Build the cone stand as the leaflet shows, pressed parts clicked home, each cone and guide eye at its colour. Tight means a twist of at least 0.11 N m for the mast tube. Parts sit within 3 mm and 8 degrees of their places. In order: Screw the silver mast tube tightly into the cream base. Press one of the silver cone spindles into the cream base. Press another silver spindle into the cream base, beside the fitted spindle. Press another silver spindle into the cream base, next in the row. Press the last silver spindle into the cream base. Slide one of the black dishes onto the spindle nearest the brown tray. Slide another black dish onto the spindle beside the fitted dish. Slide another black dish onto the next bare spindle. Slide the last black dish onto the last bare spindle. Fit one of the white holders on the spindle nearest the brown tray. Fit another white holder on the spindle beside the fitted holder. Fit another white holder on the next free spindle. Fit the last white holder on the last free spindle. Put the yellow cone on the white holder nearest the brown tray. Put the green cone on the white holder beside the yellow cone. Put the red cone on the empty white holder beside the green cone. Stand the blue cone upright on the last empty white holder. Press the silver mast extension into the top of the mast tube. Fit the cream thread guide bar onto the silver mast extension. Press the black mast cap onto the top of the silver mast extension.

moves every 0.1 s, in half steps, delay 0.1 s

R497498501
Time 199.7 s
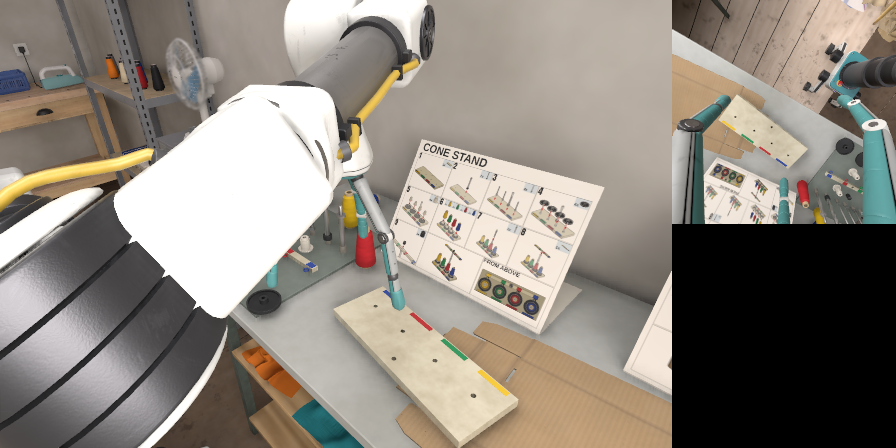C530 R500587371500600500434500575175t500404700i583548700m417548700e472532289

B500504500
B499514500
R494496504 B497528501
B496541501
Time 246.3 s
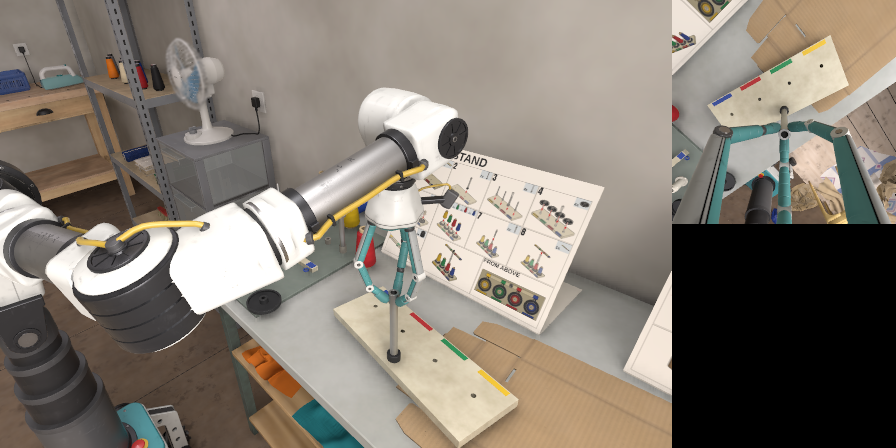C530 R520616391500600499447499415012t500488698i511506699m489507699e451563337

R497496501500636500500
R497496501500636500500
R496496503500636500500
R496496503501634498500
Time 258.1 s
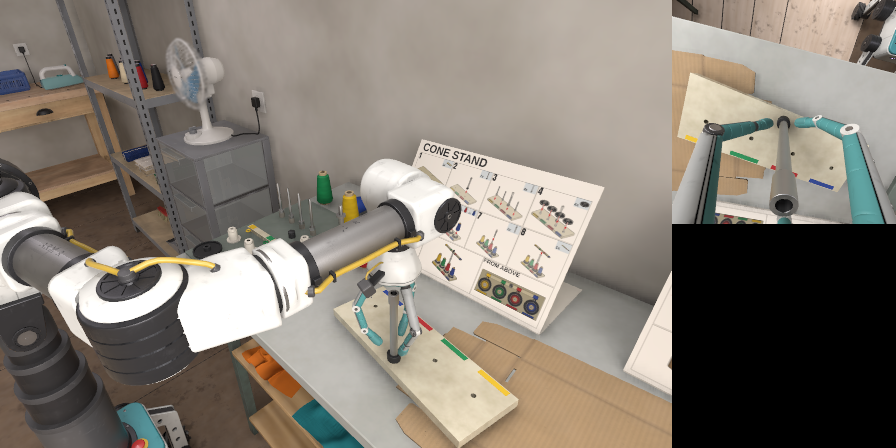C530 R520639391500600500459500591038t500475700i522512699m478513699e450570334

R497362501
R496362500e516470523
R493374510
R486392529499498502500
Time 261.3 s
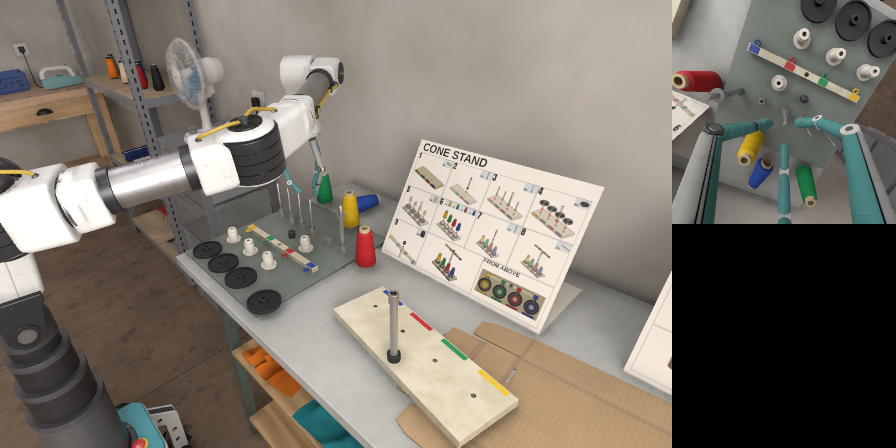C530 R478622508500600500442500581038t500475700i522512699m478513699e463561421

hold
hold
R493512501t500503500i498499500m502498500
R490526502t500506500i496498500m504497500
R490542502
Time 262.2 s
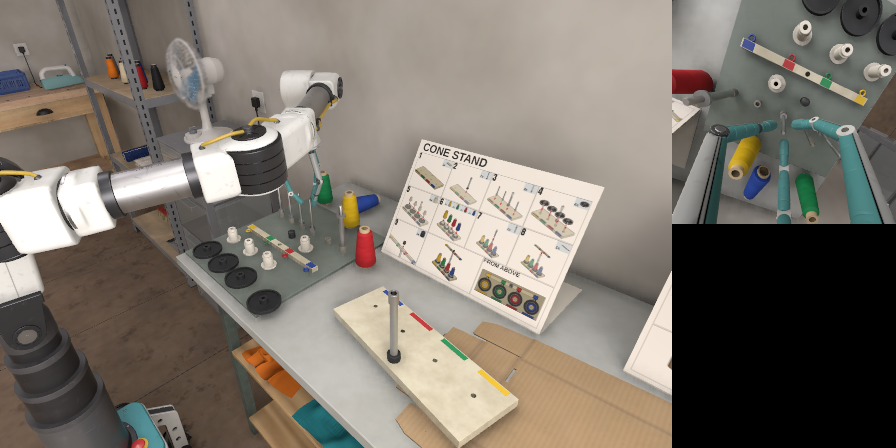C530 R477630509500600500442500581025t500482699i517510699m483510699e464565420

R496552500t500504499i495497499m505497499
R496548500t500496501i503501501m497502501
R497540501i502501501m497502501
R497526501
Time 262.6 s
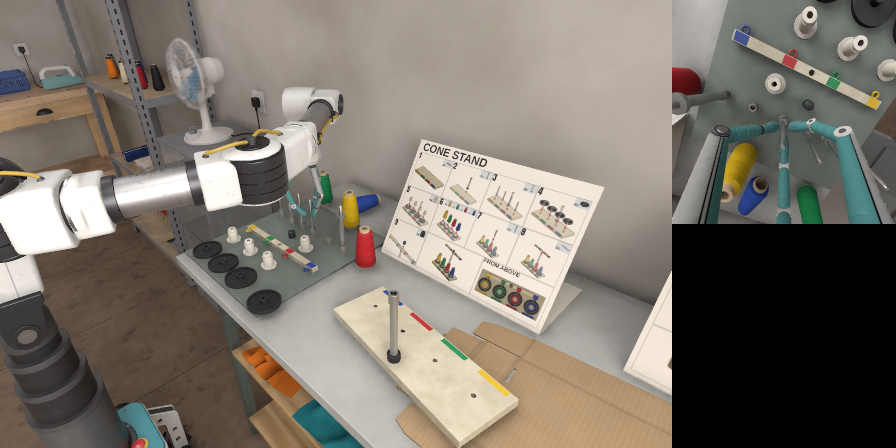C530 R477640508499600500442500581016t500485698i513507698m488507698e464570420

R498512499
hold
hold
hold
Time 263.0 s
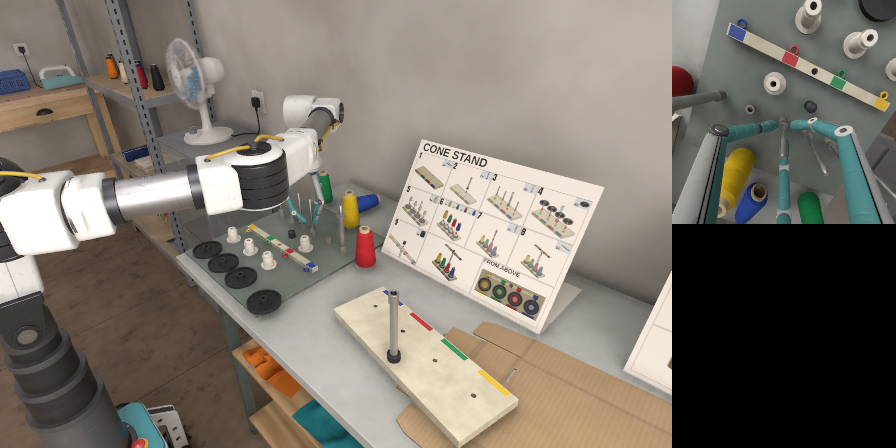C530 R477643508500600500442500581023t500482699i515509699m484509699e464572420

Rt500502500i498499500m502499500
Rt500505500i496498500m504498500
hold
Rt500505500i496498500m504498500
Rt500505500i496498500m504498500
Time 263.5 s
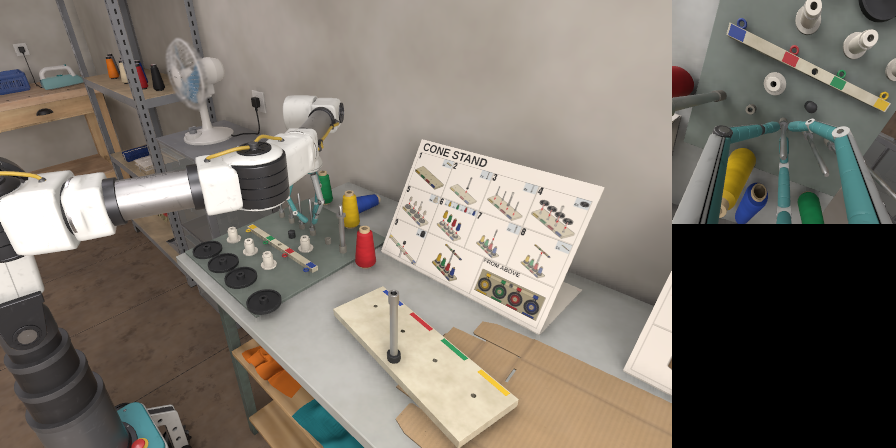C530 R477644508500600500442500581015t500486699i512507699m488507699e464572420

Rt500505500i496498500m504498500
Rt500505500i496498500m504498500
Rt500505500i496498500m504497500
Rt500499500i496497500m500499500
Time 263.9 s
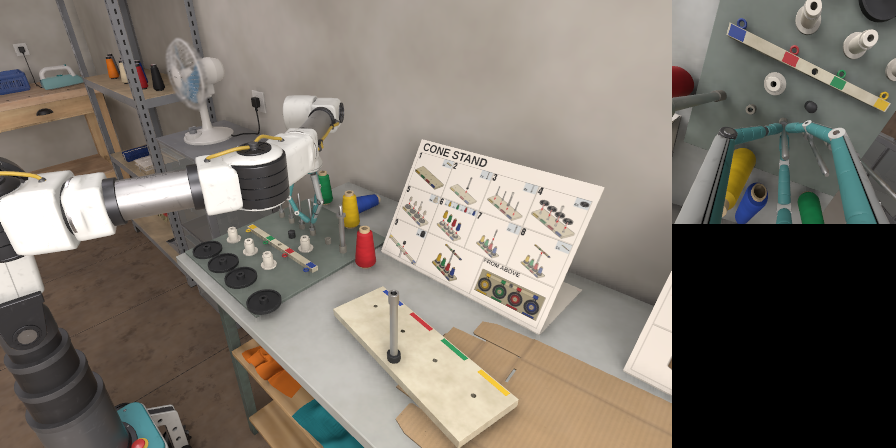C530 R477643508500600500442500581005t500492700i508505699m491506700e464572420

Rt500504498i495497498m506496497
Rt500509496i490494495m512493495
Rt500510496
R496494500
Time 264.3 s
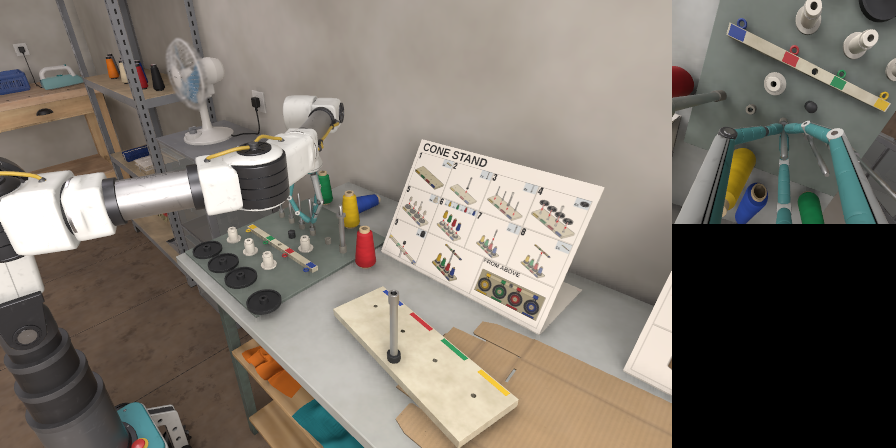C530 R477644508499600500442500581003t500492699i506504699m492505699e464572420

R496480500
R497460501
R499428497
R502402492
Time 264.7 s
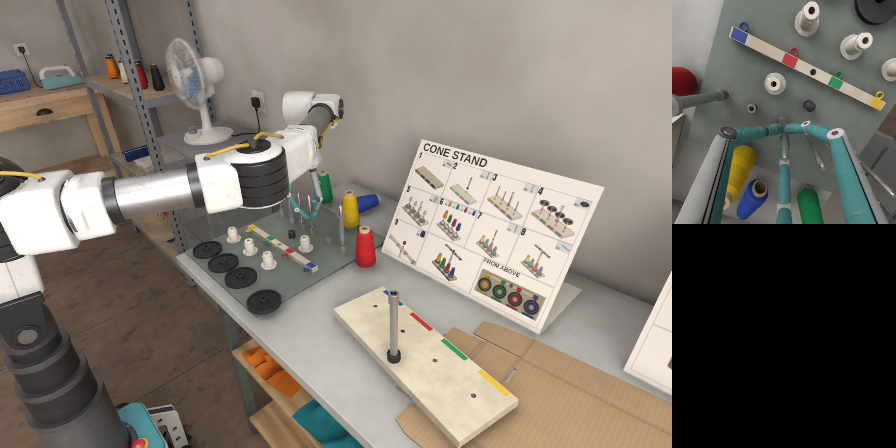C530 R477640508500600500442500581003t500493699i506504699m492505699e464571420

R511386472
R522386449e507444461
R538404421498500499500
R548426399
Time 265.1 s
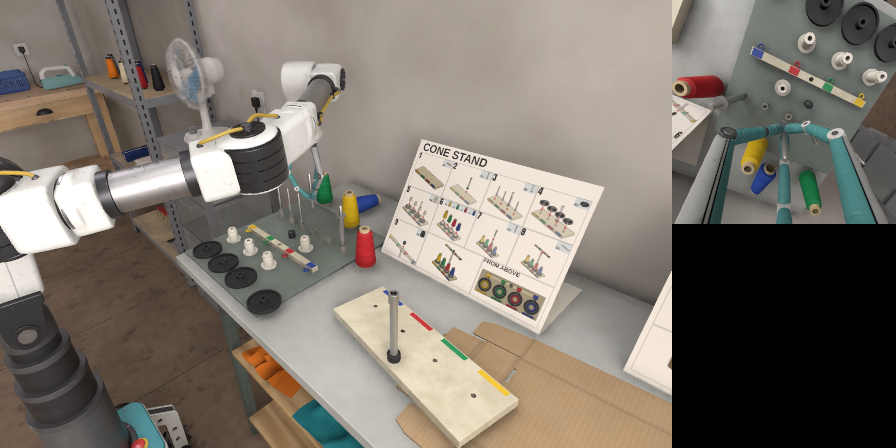C530 R480622503500600500442500581003t500493699i506504699m492505699e465562417

R555448385
R558460379
R559472377t500508498m510492495
R560480376500498500500
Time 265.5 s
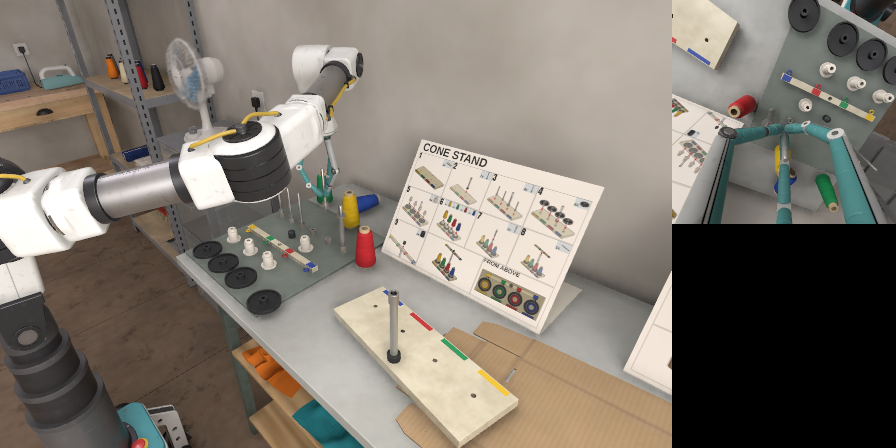C530 R490613484500600500442500581003t500493699i506504699m492505699e467558401

R562490376
R561496374
R560500376498500499500
R560500376
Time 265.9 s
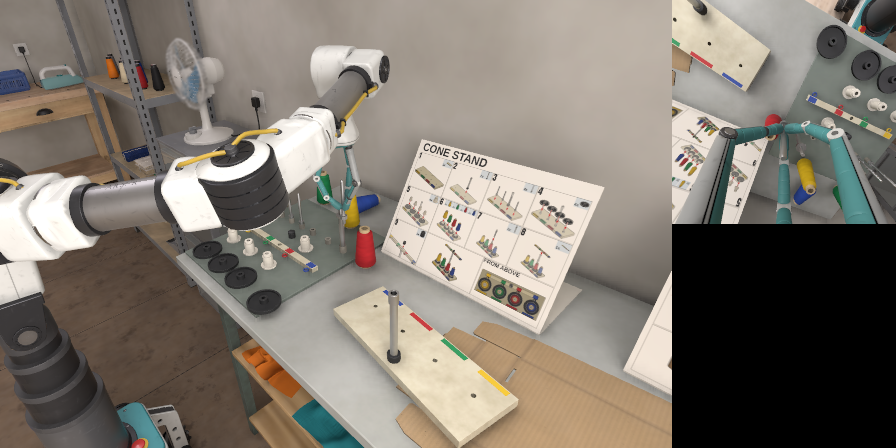C530 R501612462500600501441500581003t500492699i506504699m492505699e468559384

R562500376
R562502376498498499500
R561502374e483504430
R561502374
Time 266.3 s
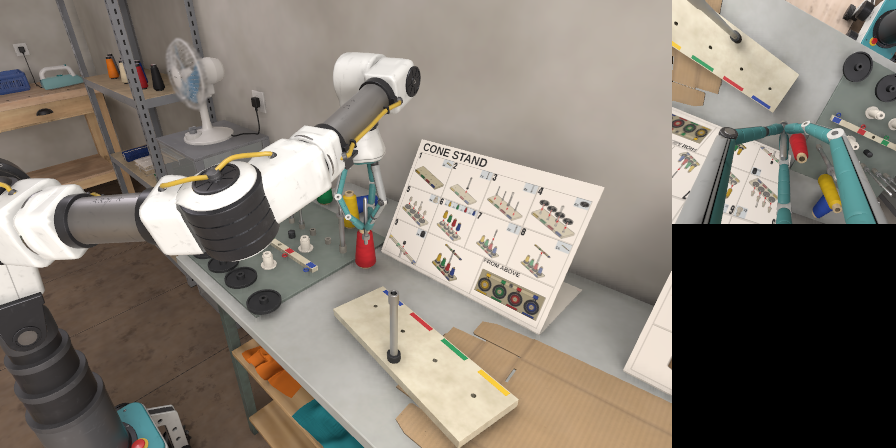C530 R513613441500600500441500580003t500492699i506504699m492505699e466561369

R560502376
R560504376
R560504376
R560502376
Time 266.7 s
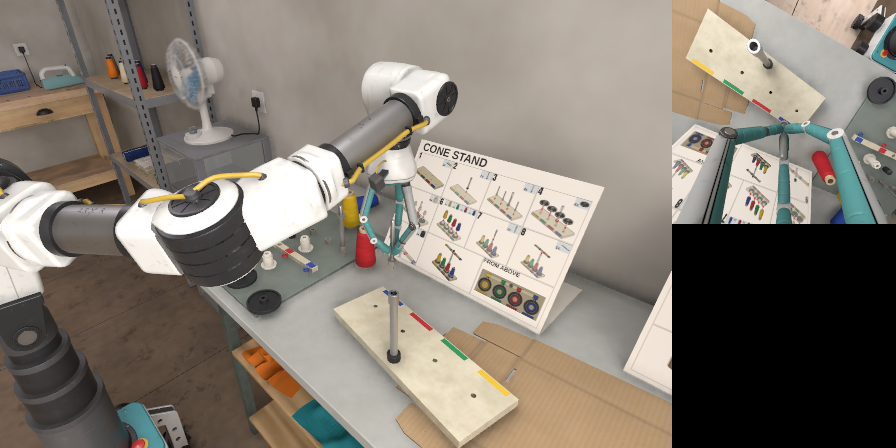C530 R524614419500600500440500580003t500492699i506504699m492505699e462561358

R560506376
R560512376
R559522377
R559530377498498499500
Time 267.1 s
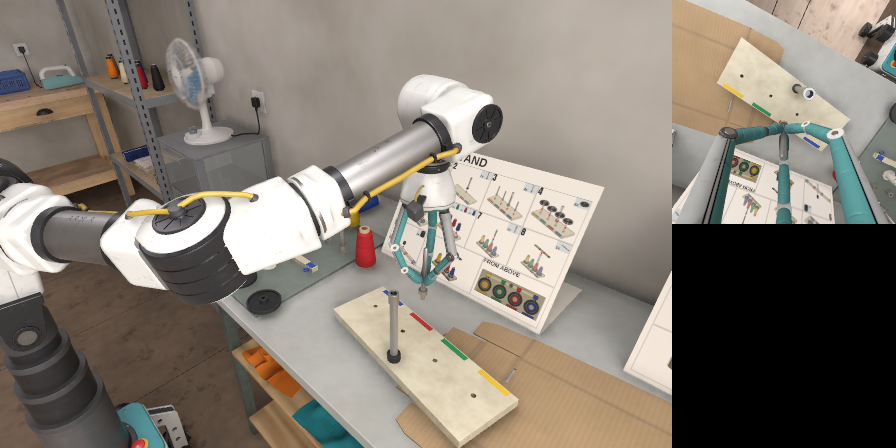C530 R536616395500600500440500580003t500492699i506504699m492505699e460563351

R556536383t500509496i491493495m511493495
R554542388t500511496i489492495m513492495
R545546406t500512495i488492494m514491493
R534550425i487491494m515490493
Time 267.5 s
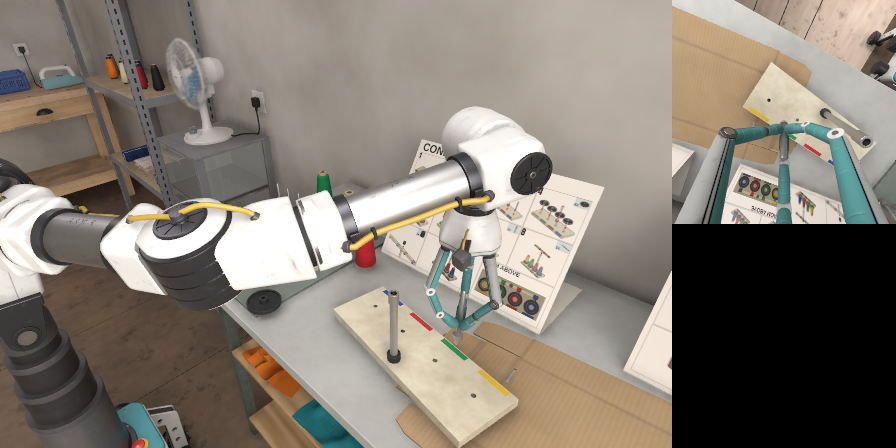C530 R545623378499600500439500580003t500493699i506504699m492505699e460564352

R520554454
R508556475t500510497i489493495m512491495
R500548491t500508498i491494497m510493496
R496534498t500508497i491494496
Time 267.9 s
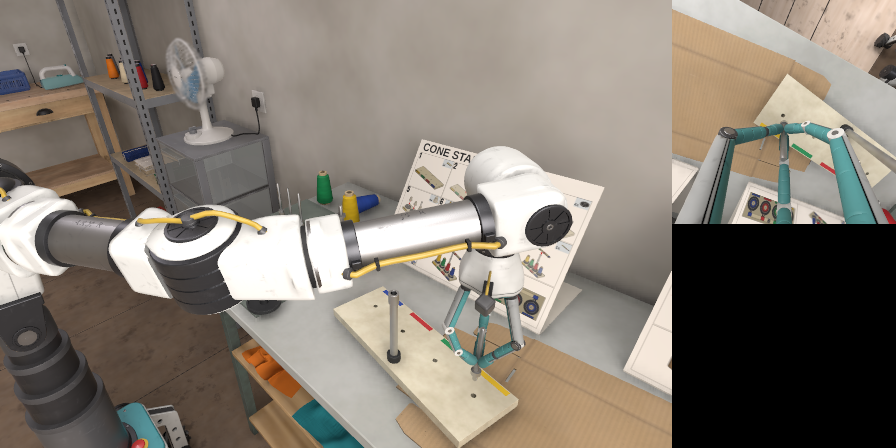C530 R549634369499600499439500580003t500492699i506504699m492505699e461567353

R496520500499500497500
R495512502
hold
R495500502
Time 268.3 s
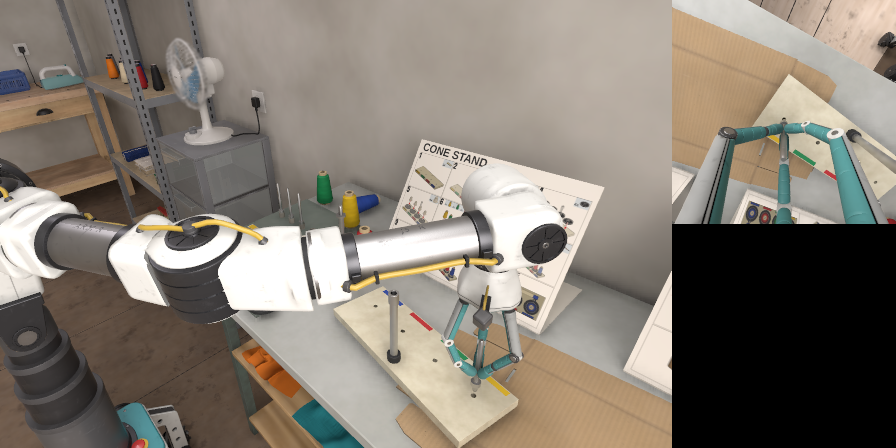C530 R550637369500600499439501580003t500492699i506504699m492505699e460569352

hold
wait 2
R494498499503500499500
R492500498505500498500
R493502497
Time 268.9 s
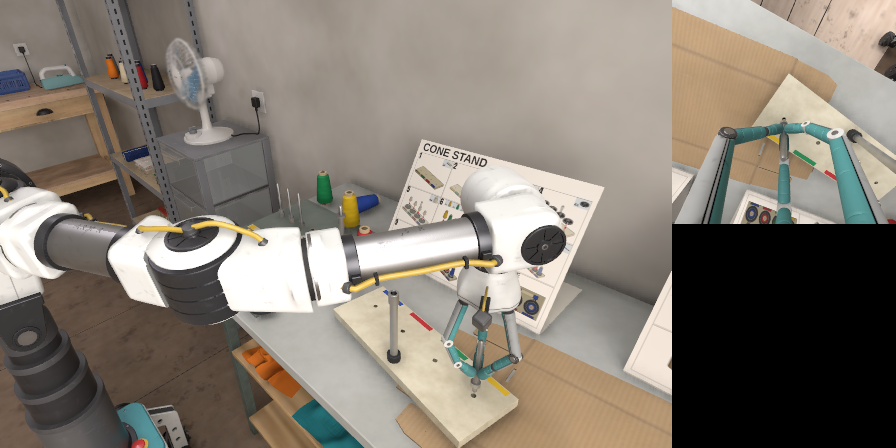C530 R550637369501600499439501580003t500492699i506504699m492505699e460569352

R495504497
R496504500
R495504502
R495502502
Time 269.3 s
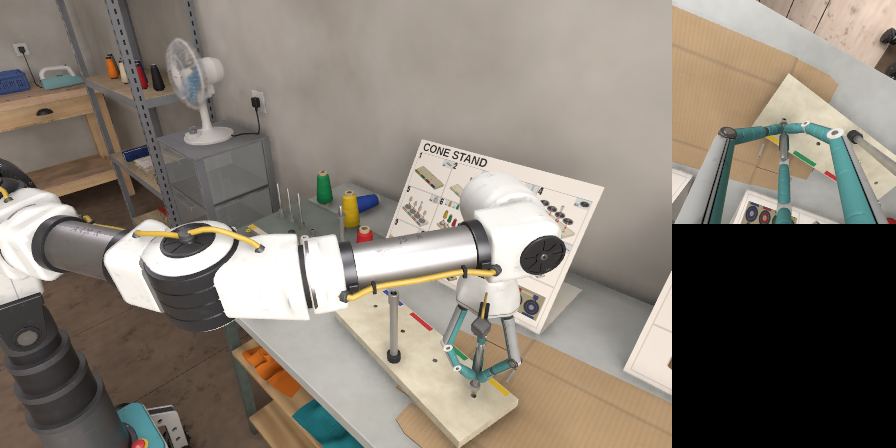C530 R549639369501600501439500580003t500492699i506504699m492505699e460570350

hold
hold
hold
R494500499
R495504497
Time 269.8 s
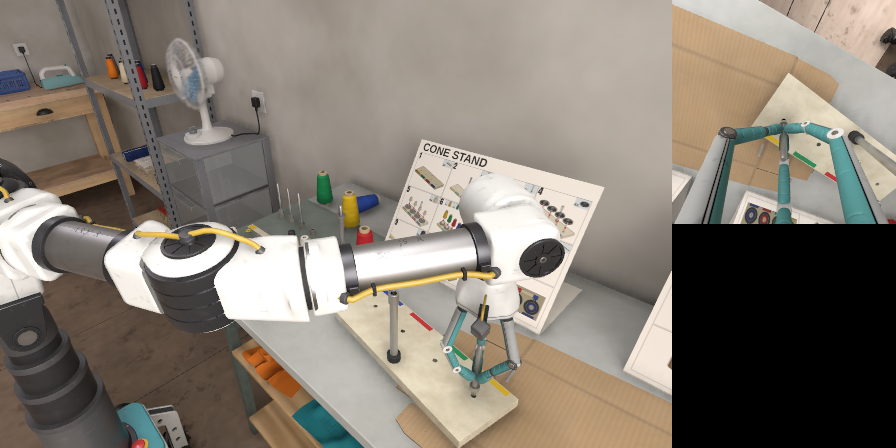C530 R549639369501600501439500580003t500492699i506504699m492505699e459570350

R495508497
R496508500
R496504500
hold
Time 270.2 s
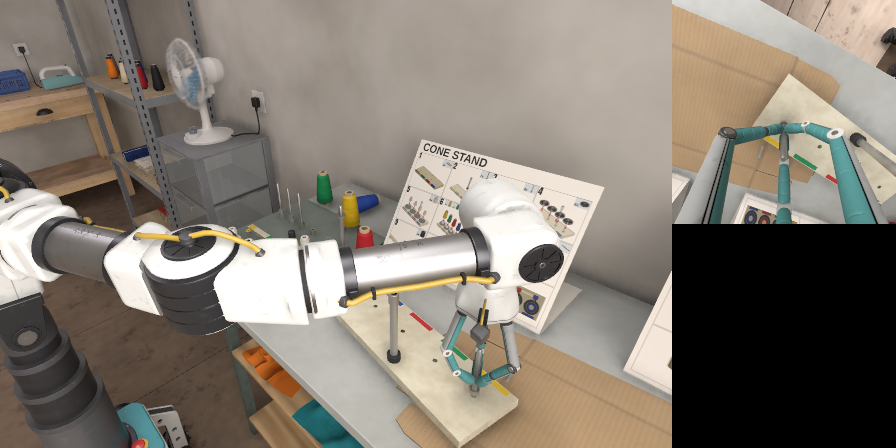C530 R549641369501600501439500580003t500492699i506504699m492505699e459570350

Ri491495496m510492495
hold
hold
R495504502
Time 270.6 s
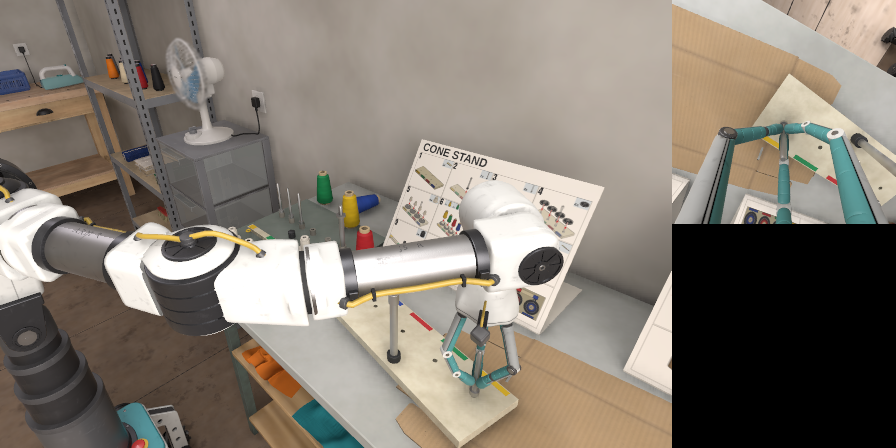C530 R549641369501600501439500580003t500492699i506504699m492504699e459571350

R495514502
R496522500
R496524500
R495528497
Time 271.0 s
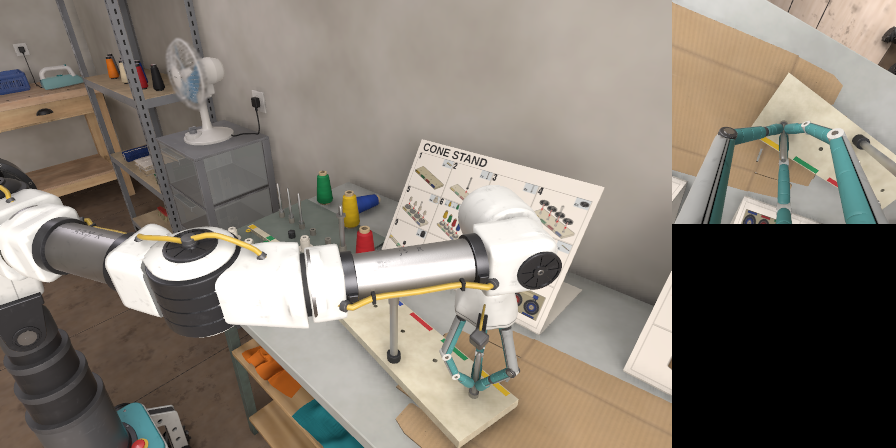C530 R549643369501600501439500580003t500492699i506504699m492504699e459571350

R496536498t499510497i490493496m512491495
R496538498t499511496i488492495m514490494
R496534498t499512496m515490494
R496526498
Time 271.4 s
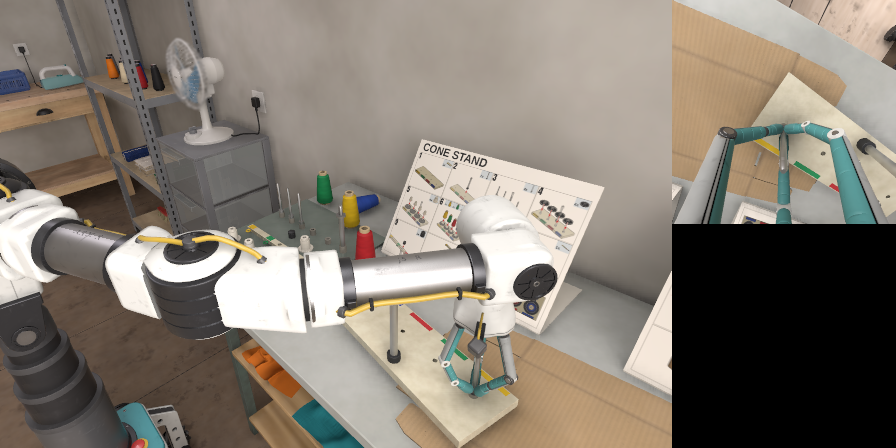C530 R549647369501600501439500580002t500492699i506503698m492504699e459573350

Ri487493495m515492495
hold
hold
R496512498
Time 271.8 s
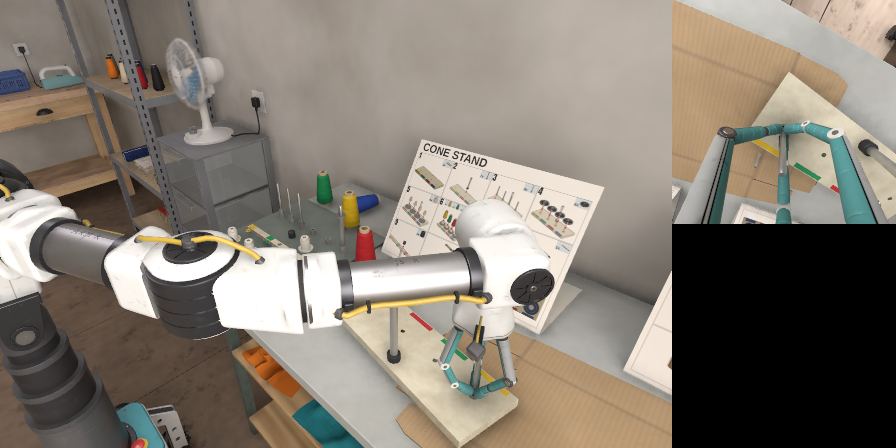C530 R549648369502600502440500580002t500492699i506503698m492504698e460573350

R496504498
R496494498
R496486498
R496486500
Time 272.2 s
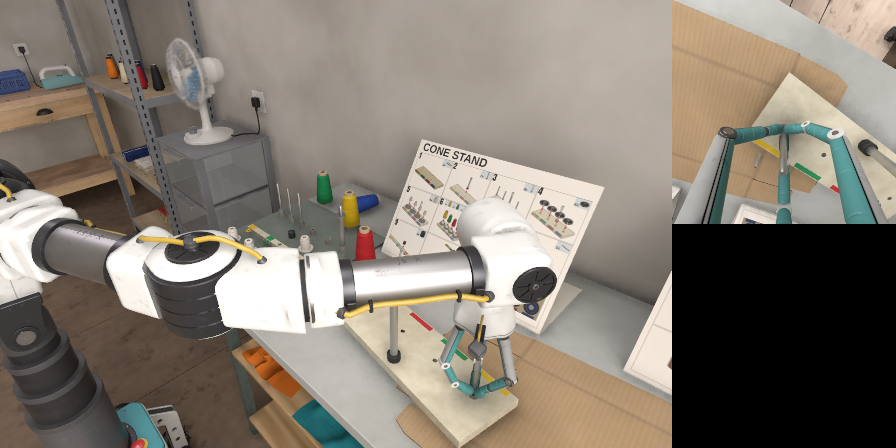C530 R549647369501600501439500580002t500493699i506504698m492505699e460573350

Ri486491494m516490493
Rt500510496i487491494m514490493
Rt500511496i485491493m516489492
hold
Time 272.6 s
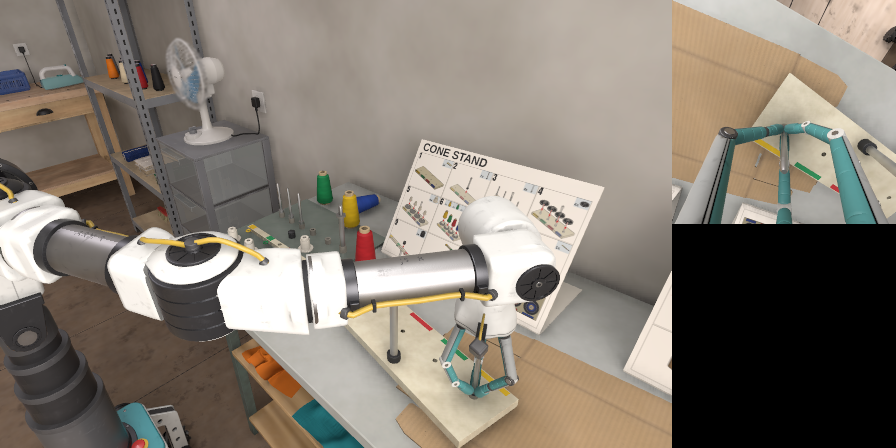C530 R549647369501600501439500580003t500493699i506504699m492505699e459573350

hold
Rt500506498i493495497m508495497
Rt500500499i500499500m500500501
Rt500499500i501500500m499501500
Rt500499500i501501500m499501500
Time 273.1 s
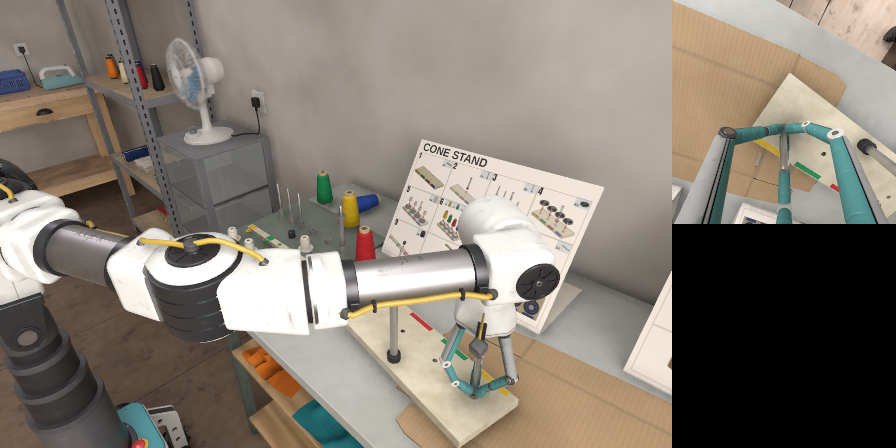C530 R549646369501600501439500580005t500492699i507504699m491506700e459573349

Rt500498500i501501499m499501499
Rt500498500i502502500m498501500
Rt500492500i507504500m494503500
hold
Ri505503500
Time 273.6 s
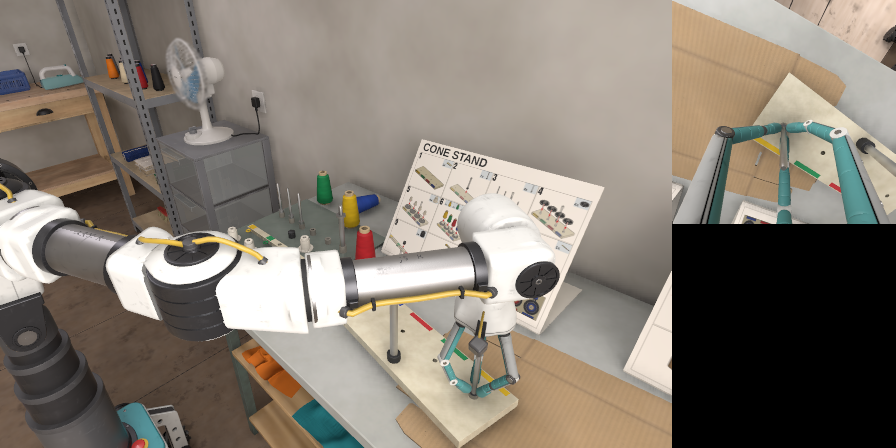C530 R549646369501600501439500580013t500487699i510506699m488508700e459572349

hold
R496488500
R496472500t500499501
R496446500
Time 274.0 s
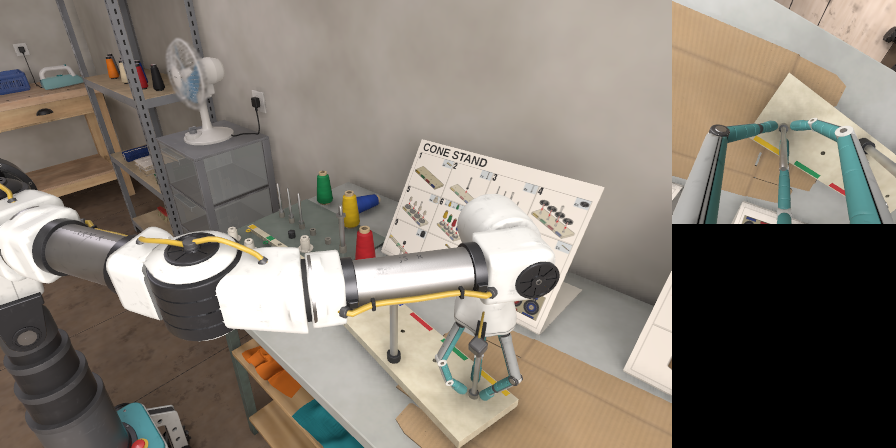C530 R549646369501600501439500580023t500483699i515509699m485510700e459572350

R496416500t500499500
R495394502
R495382502e513450528
R490388511
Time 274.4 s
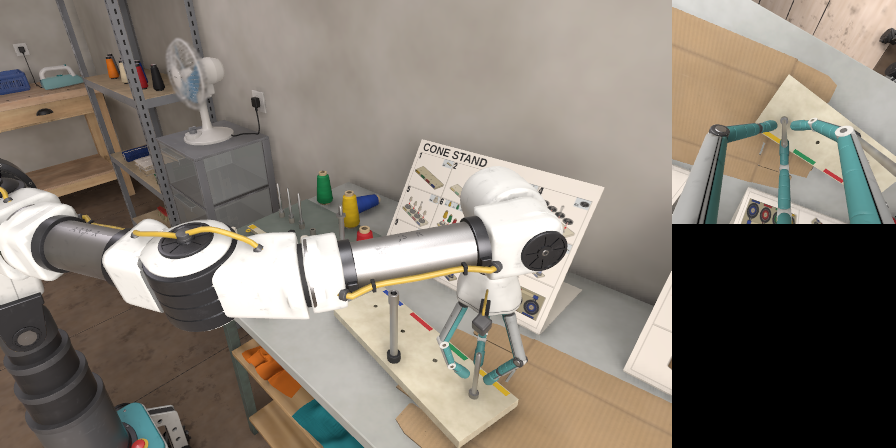C530 R549632369501600502439500580023t500481699i515509699m485510700e460566351

R482404523
R471432546
R459458571
R446476594
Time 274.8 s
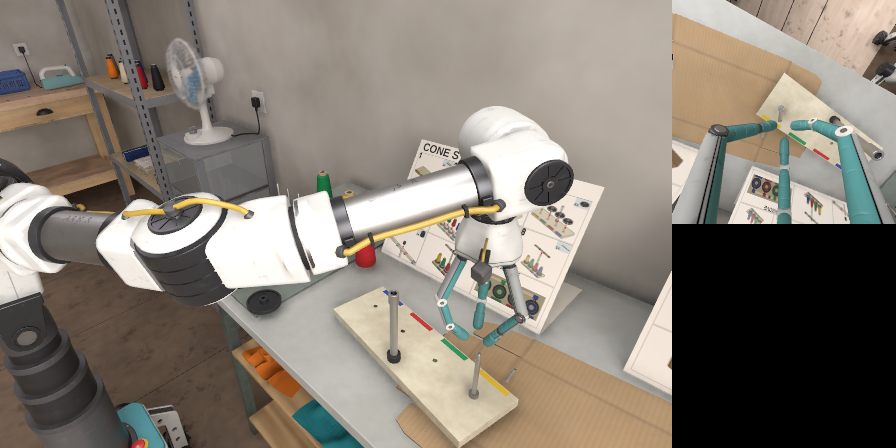C530 R547618372502600502439500580023t500481699i515509699m484510700e459561351

R438482610
R432484618
R430488622501498503500
R430492622
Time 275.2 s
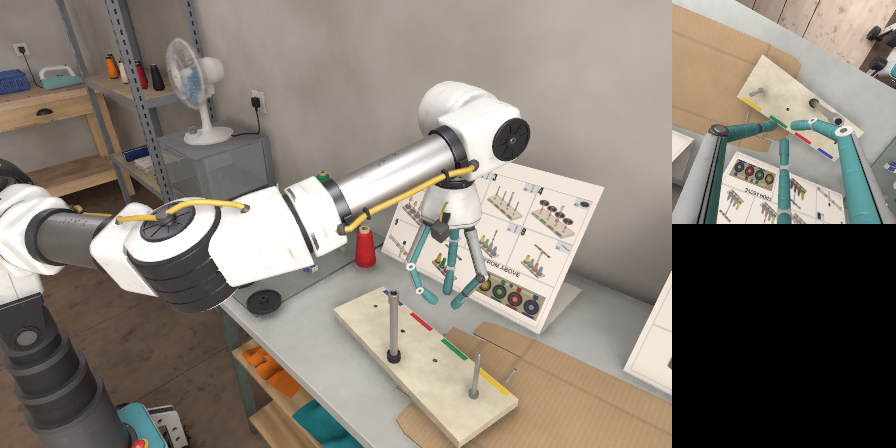C530 R537614392502600501439501580023t500481699i515509699m484510700e459562349

R430494622
R432496623e514494531
R432498623e515494538
R432500623
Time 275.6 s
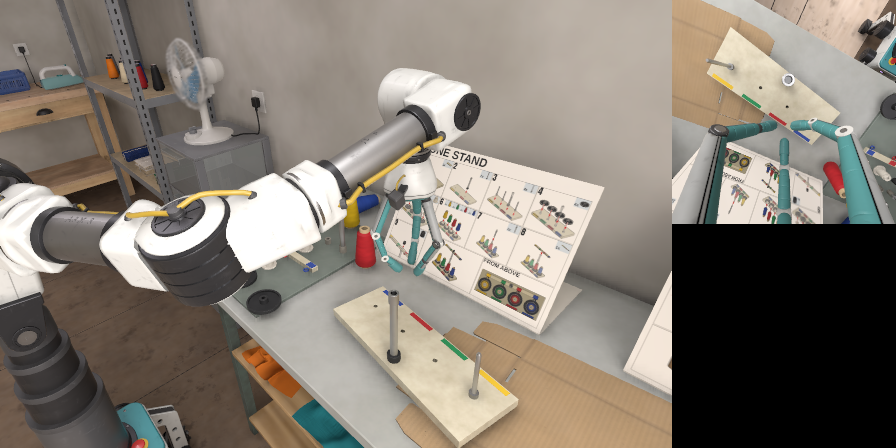C530 R527614410501600501439500579023t500481699i515509699m484510700e460562353

R432500623
R430502622i501500500
R432502623500498500500
R432500623
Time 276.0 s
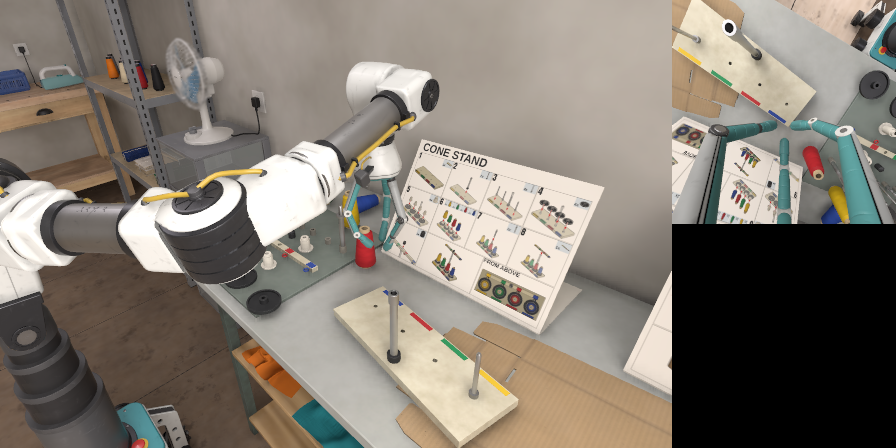C530 R516614432501600501439500579024t500481699i515509699m484510700e463561361

R432500623
R430500622e516496577
R430500622e514494582
R433500621e511494587
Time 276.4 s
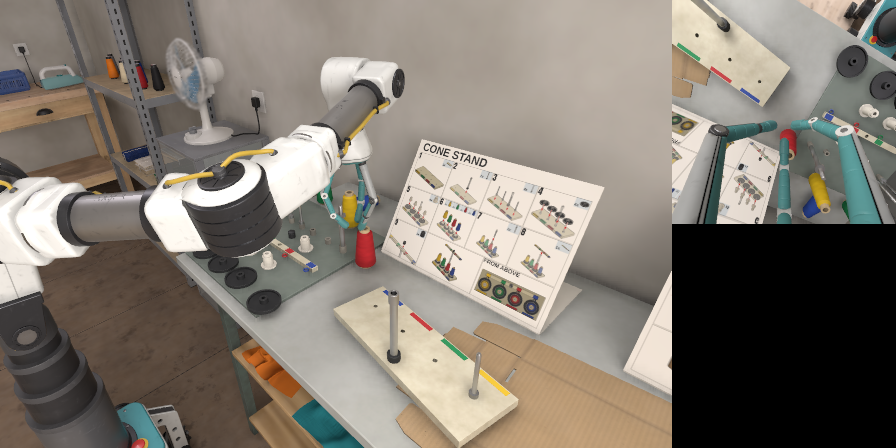C530 R504615453501600500438500579024t500481699i516509699m484510700e466561374

R433498621501498503500e507494592
R433500621
R432498623
R432498623
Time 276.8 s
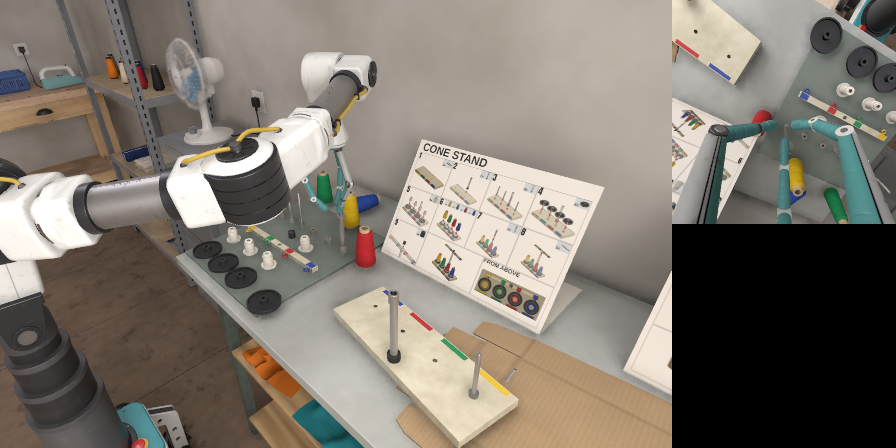C530 R493615474500600500438500578024t500481699i516509699m484510700e468559390

R430496622
R431494620
R431492620
R436492616
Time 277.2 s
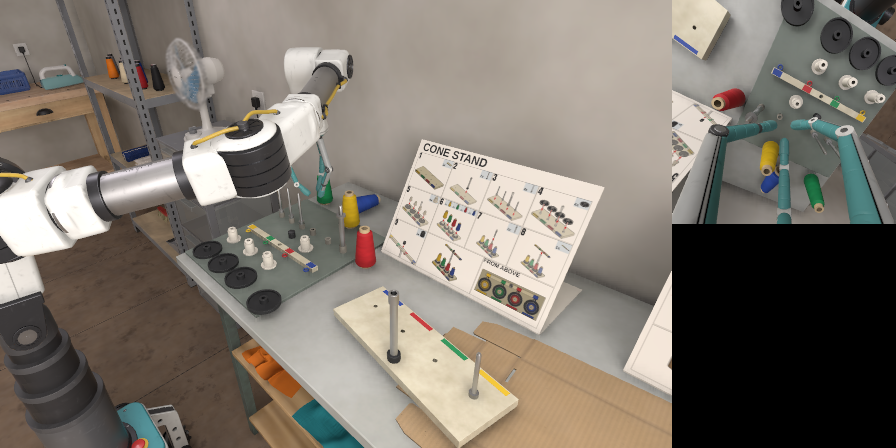C530 R482615495500600500438500578024t500481699i516509699m484510700e466558408

R441496605
R452506586501498498500
R465522559
R479532534
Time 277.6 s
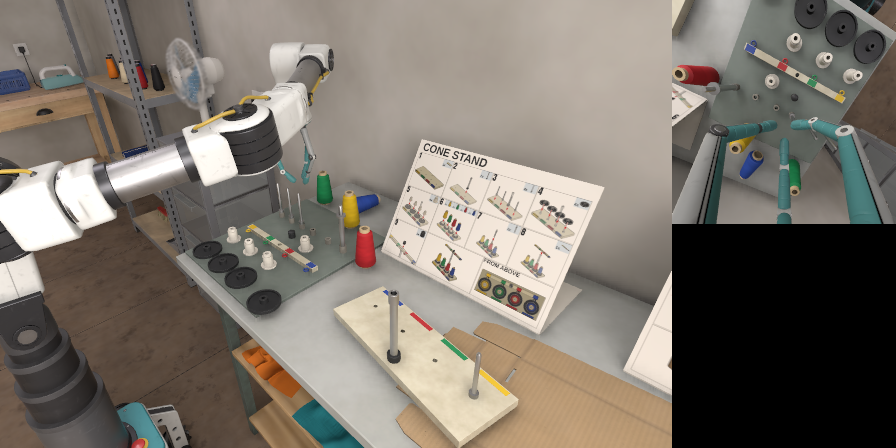C530 R472615513500600500437500578024t500481699i516509699m484510700e461557426

R489534514
R496526503
R498518499
R498510499
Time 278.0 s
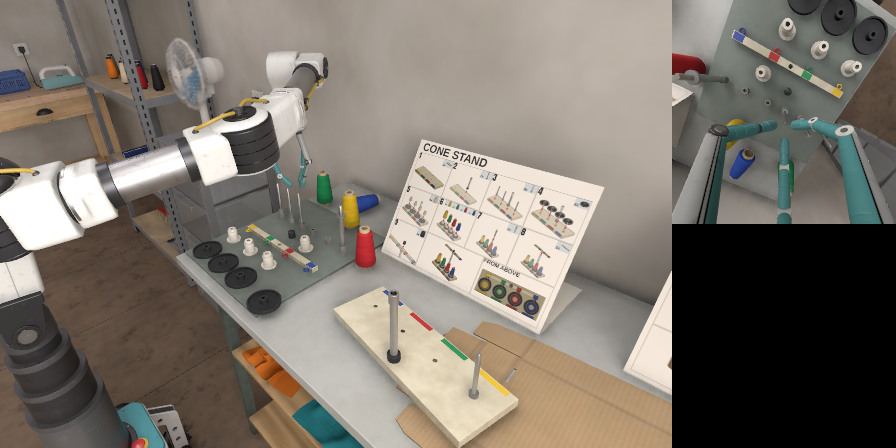C530 R470621518500600500437500578024t500481699i516509699m484510700e460560429

hold
hold
hold
R493510501499500502500
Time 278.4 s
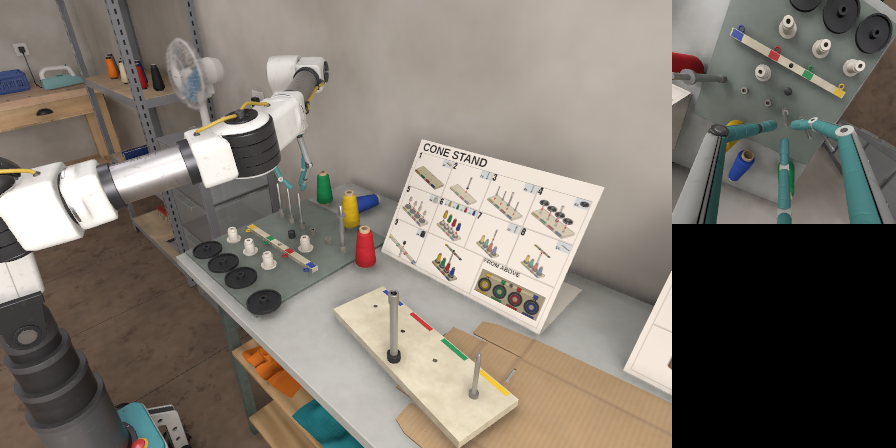C530 R470622518500600500437500578024t500481699i516509699m484510700e460560429

R490526502
R489540504
R492548503
R495550502
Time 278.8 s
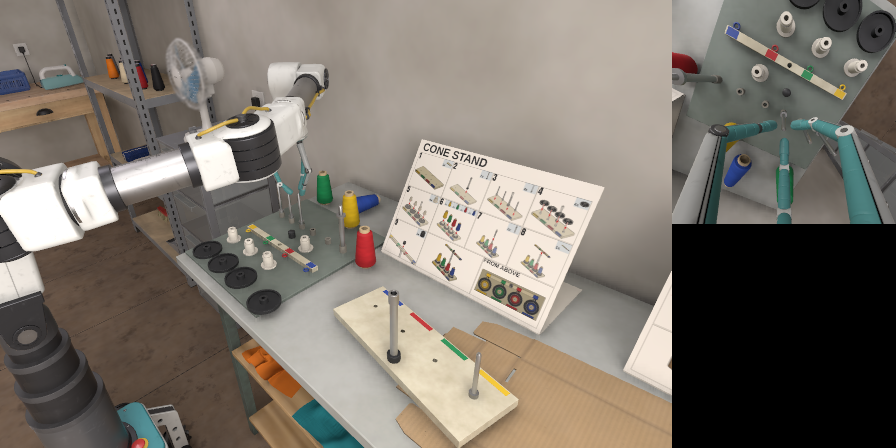C530 R469627518499600500437500577024t500481699i516509699m484510700e460563429

R496552500
R498552499
R498552499
R498548499
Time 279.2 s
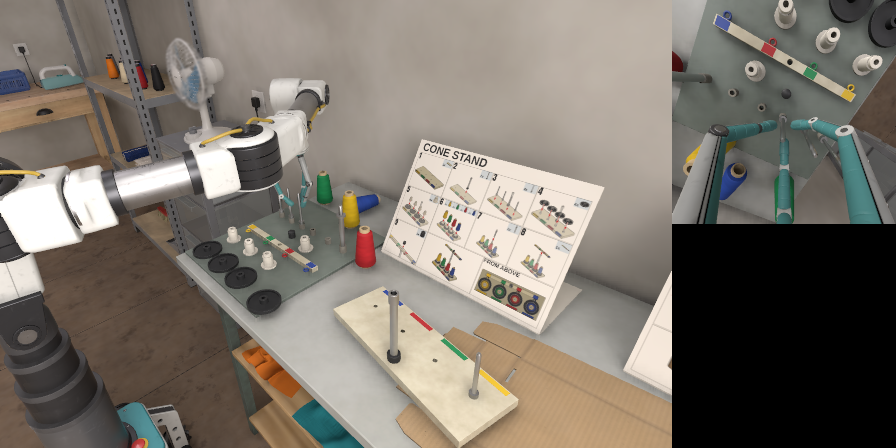C530 R469636518499600500437500578024t500481699i516509699m484510700e460567429

R496542500
R496526500
hold
hold
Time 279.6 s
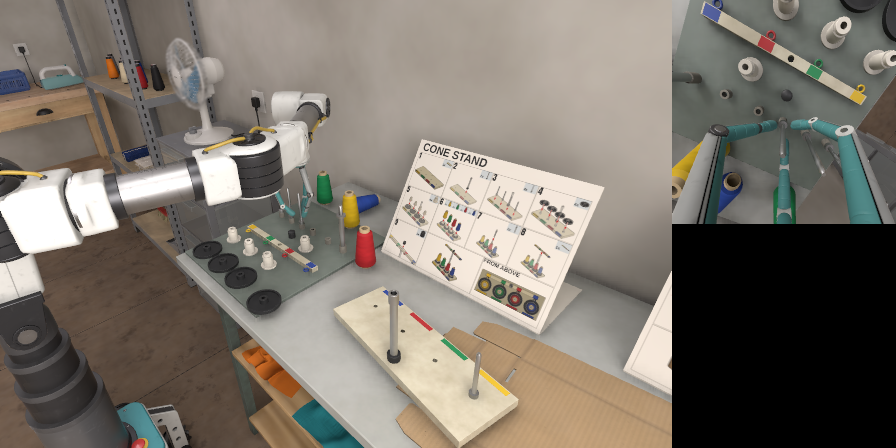C530 R469643518499600500437500578024t500481699i516509699m484510700e461571429

hold
Rt500502500i498499500m503498499
Rt500505500i497498500m505497499
Ri497498500m504497500
Rt500505500i497498500m503498500
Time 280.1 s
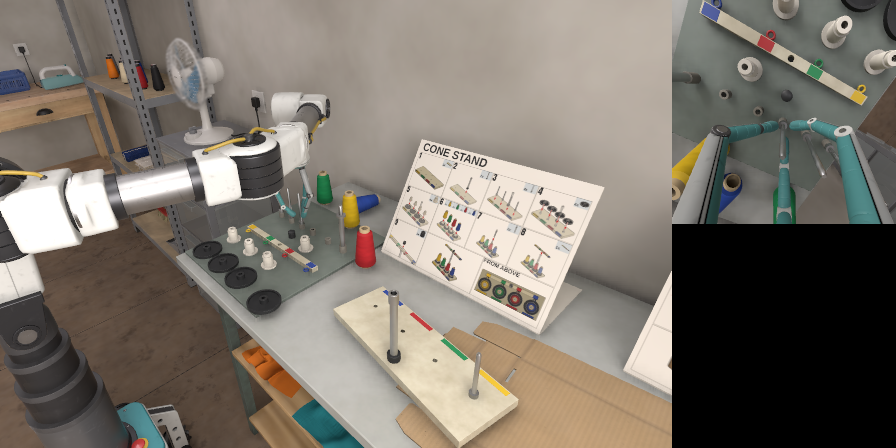C530 R469643518499600500437500578017t500485699i514508699m488508699e461571429

Rt500505500i497498500m503498500
Rt500505500i497498500m504498500
Rt500505500i497498500m504498500
Rt500500501i497498500m499500500
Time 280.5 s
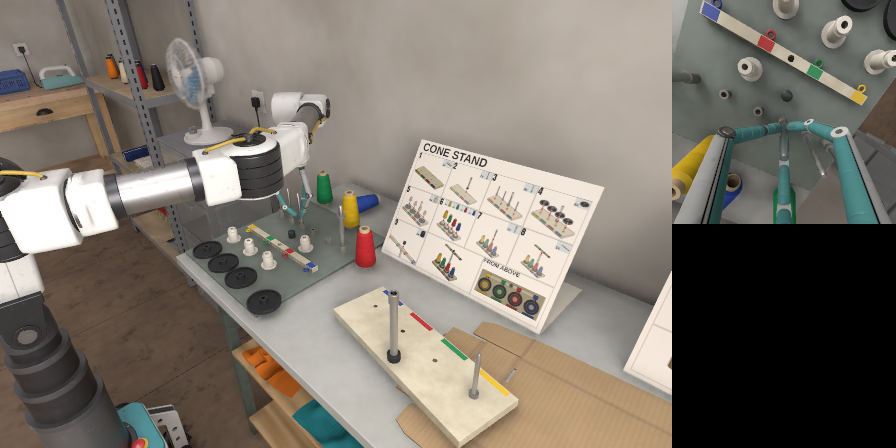C530 R469643518499600500437500578008t500490700i510506699m491506699e461571429

Rt500499500i497498501m499500500
Ri497498501
Ri496498500
Rt500501500i498499500
